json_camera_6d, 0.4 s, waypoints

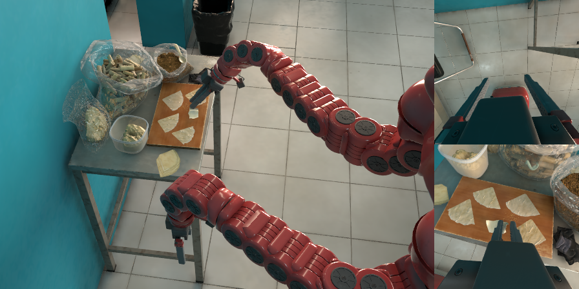R -78 -140 1755, -60 55 58, -5 -75 66, 15. L -88 276 1436, 1 66 76, 14 -75 65, 80. Camera 1989, -1 -65 -76
{"right": {"position": [-0.078, -0.140, 1.755], "rotation": [-0.798, -0.369, -0.477, -0.046, -0.751, 0.659], "gripper": 0.015}, "left": {"position": [-0.088, 0.276, 1.436], "rotation": [-0.989, -0.102, 0.103, 0.144, -0.748, 0.647], "gripper": 0.080}}

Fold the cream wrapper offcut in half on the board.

{"right": {"position": [-0.077, -0.142, 1.757], "rotation": [-0.801, -0.364, -0.476, -0.047, -0.754, 0.655], "gripper": 0.015}, "left": {"position": [-0.087, 0.275, 1.436], "rotation": [-0.989, -0.103, 0.103, 0.145, -0.749, 0.646], "gripper": 0.080}}
